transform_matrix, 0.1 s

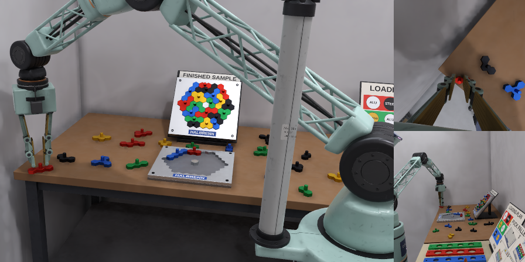R 355 929 44, 0 0 -100, 54 -84 0, 26. Base. Camera -827 306 609, 94 9 -34, 12 -99 5
matrix: 0.844 0.536 0.000 0.355 0.536 -0.844 -0.003 0.929 -0.002 0.003 -1.000 0.044; gripper: 0.026
base: 0.000 0.000 0.000

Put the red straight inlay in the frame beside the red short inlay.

matrix: 0.844 0.536 0.000 0.356 0.536 -0.844 -0.002 0.929 -0.001 0.001 -1.000 0.040
